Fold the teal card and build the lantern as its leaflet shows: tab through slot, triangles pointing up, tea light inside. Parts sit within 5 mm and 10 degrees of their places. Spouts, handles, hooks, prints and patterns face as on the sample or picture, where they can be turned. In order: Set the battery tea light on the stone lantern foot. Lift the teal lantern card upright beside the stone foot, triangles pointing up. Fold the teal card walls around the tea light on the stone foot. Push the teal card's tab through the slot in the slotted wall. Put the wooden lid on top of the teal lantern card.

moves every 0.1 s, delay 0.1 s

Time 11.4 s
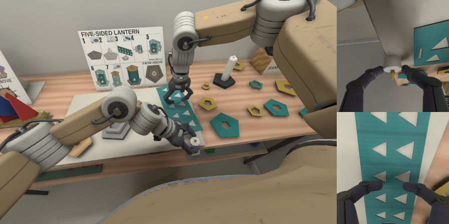C554 R512611345500600500595500530035t500473630i500526630e559521326 L526610295568574504494500600033t500525646i500475647e430567274 E480554

hold
Li500517495
hold
hold
L499490498
L498480499500499500500
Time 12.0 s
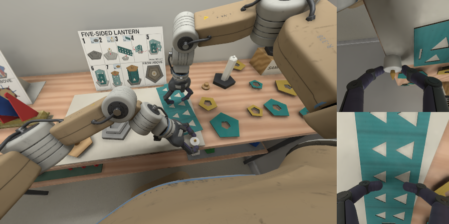C554 R512611345500600500595500530035t500473630i500526630e559521326 L526610295568574504494500600031t500524646i500476646e430567274 E480554

L491472500500498500500
L481471503500495500500e483479506
L466478506500491500500e467482502
L455490507500489500500
L449496508500488500500
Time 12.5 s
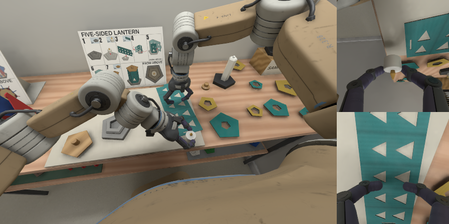C554 R512611345499600500595501530035t500473630i500526630e559521326 L519599297567574509487500599031t500524646i500476646e422559276 E480554

L449498509500487500500
L449499509500487500500
L449499510500487500500
L448499510500487500500
L449499509500487500500
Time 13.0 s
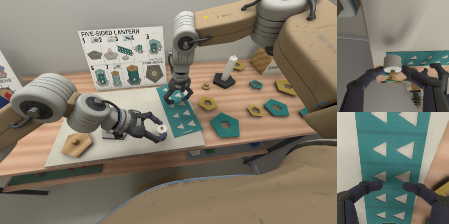C554 R512611345499600500595500530035t500473630i500526630e559521326 L492598303563574525464499593031t500524646i500476646e401560268 E480554

L448499509500487500500
L450499509499487500500
L450499510500487500500
L451499510500487501500
L452500509500487501500
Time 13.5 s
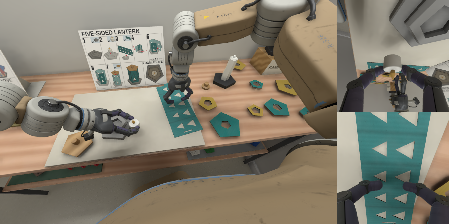C554 R513611345500600500595500530035t500473630i500526630e560521326 L466598309556573538444500583031t500524646i500476646e384560254 E480554

L457501508500489500500
L469504506500493500500
L481506504500496500500
L492505501
L498501500
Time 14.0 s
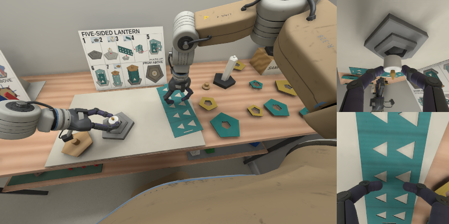C554 R513611345500600500595500530035t500473630i500526630e560521327 L448600313550574546432500573031t500524646i500476646e376559244 E480554

hold
hold
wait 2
L502498500
hold
L502498499
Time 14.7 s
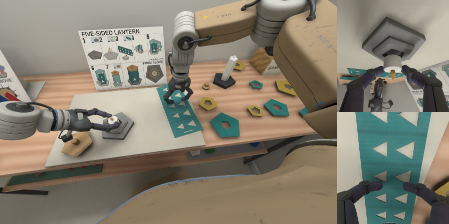C554 R513611345500600500595500530035t500473630i500526630e560521326 L446601313549574547431500572031t500524646i500476646e376560243 E480554

hold
hold
L500506500
L500512501
L501513500
L501508499
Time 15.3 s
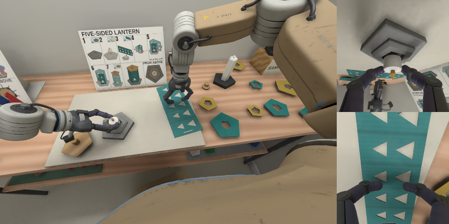C554 R513611345500600500595500530035t500473630i500526630e560521326 L446603314549574547431500572031t500524646i500476646e376561243 E480554

L501504499
hold
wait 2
Lt500494499i500508498
Lt500501500i500501500
Lt500502500i500498500
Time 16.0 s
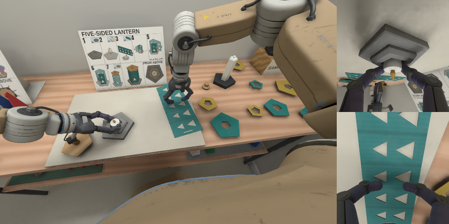C554 R513611345500600500595500530035t500473630i500526630e560521326 L447606314549574547431500572031t500524646i500476646e377563242 E480554

Lt500504500i500496500
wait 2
Lt500501500
Lt500501500i500499500
hold
L501498499
L500494498
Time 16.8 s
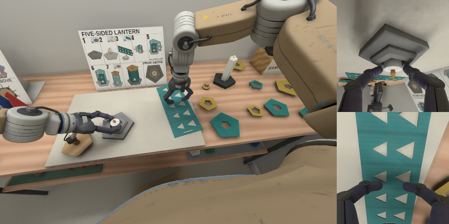C554 R513611345500600500595500530035t500473630i500526630e560521326 L447606314549574547431500572041t500529646i500472647e377563242 E480554

L499488497
L496481495
L493475492
L490472489
L489471487
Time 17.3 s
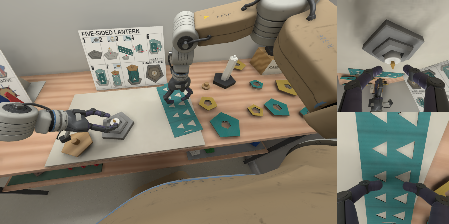C554 R513611345500600500595500530035t500473630i500526630e560521326 L445599312549573547431500572041t500529646i500471647e375559242 E480554

L490474488
L492480491
L496488495
L499494497
hold
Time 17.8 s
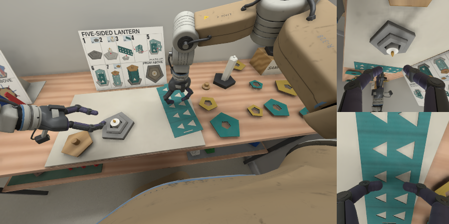C554 R513611345500600500595500530035t500473630i500526630e560521327 L440589308549573547431500572041t500529646i500471647e371552238 E480554

hold
hold
R501504499
R501510499
R501512499
R500510499
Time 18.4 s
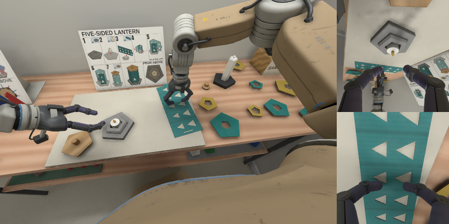C554 R513613345500600500595500530035t500473630i500526630e559522327 L440588307549574547431500572041t500529646i500471647e371552238 E480554

R501508499
R501506499 L501499499
R501503499
hold
hold
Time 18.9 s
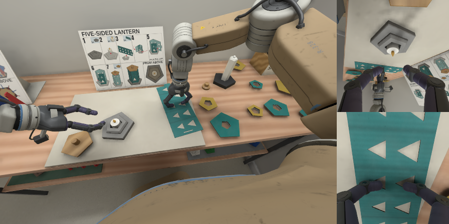C554 R512617345500600500595500530035t500473630i500526630e559525327 L440588307549574547431500572041t500529646i500471647e371552238 E480554

R501499499
hold
hold
R502499500
hold
hold
hold
hold
R501500499
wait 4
Rt500507500i500495500
hold
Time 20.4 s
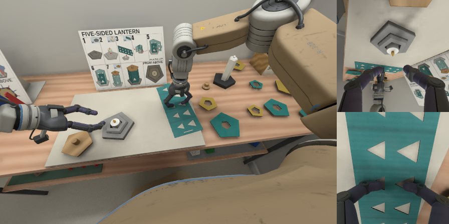C554 R513618345500600500595500530035t500474630i500526630e559525327 L440588307549574547431500572041t500529646i500471647e371552238 E480554

hold
R501500498i500495500
Ri500495500
Rt500496500
Ri500496500
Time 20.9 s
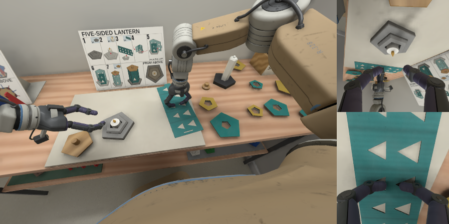C554 R513618345500600500595500530021t500480630i500519630e559525327 L440588307549574547431500572041t500529646i500471647e371552238 E480554

Ri500496500
Ri500496501
Ri500496501
Ri500496501
Ri500495500
R500500499t500502500i500499500
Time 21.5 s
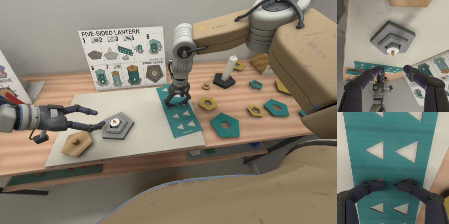C554 R513618345500600500595500530021t500476630i500514631e559525327 L440588307549574547431500572041t500529646i500471647e371552238 E480554

R500500499500500500500t500505499i500496498
Rt500507498i500494497
Rt500507498i500493496
R501499499i500491496
Rt500507497i500490495
Rt500508497
Ri500489494
hold
R501497499 L500497499t500497499i500505499
R501493499 L499495500t500488497i500518495
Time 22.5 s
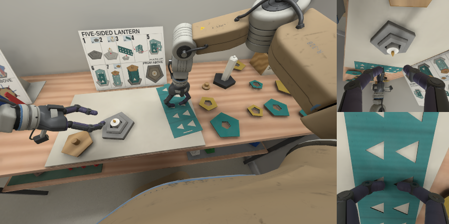C554 R513617345500600500595500530020t500478630i500515631e559525327 L440588307549574547431500572041t500529646i500471647e371552238 E480554

R501488499 L497493501499500500500t500495499i500506499
R501484499 L496491501t500487496i500518494e498489501
R500478499 L495489500498499500500t500503502i500494503e497485500
R498470497e497478495 L493487501e497484500
R490465490e491473492 L492485501498499499500e498485500
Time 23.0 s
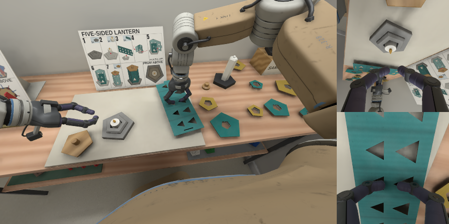C554 R513612345500600500595500530020t500478631i500515631e559521327 L438585308549574546431501572014t500517643i500487643e370548238 E480554

R479466479e482476490 L490483502497500499500i500495501e498483499
R467472469499502500500e472478487 L488481502497499499500t500501500e499480499
R460482464499506500500e465485487 L488479502497499499500e498478500
R454488463499510503500 L487478503496499499500e500478501
R452492466499515508500 L486477504495499499500e501476503
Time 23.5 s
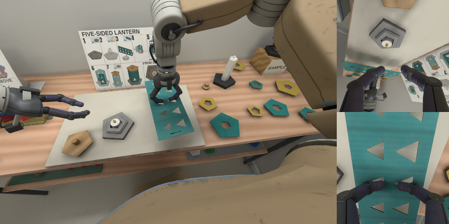C554 R498597332500600500597500525020t500478631i500515631e550509321 L431576309550576543430506571031t500524646i500476647e368538237 E480554

R453492471498517514500 L486477504495499499500e501476502
R458489478498517520500 L487476505495499498500e502476502
R463488484499517525500 L487477505495498498500e505477504
R468487491500516527500 L487477505494498499500e507476507
R471487496502514528500 L487478504493498499500e509474508
